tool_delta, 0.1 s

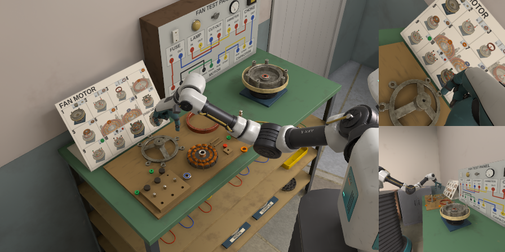R -122 946 1056, -1 100 0, -93 -1 37, 44, tips 15 5 125, 15 84 126, 6 43 74, -10 40 66, -21 39 60. Base. Camera 1098, -3 67 74, 100 4 0

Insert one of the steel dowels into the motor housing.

R528483514500500490492t500506499i500489500m500500500r500500500
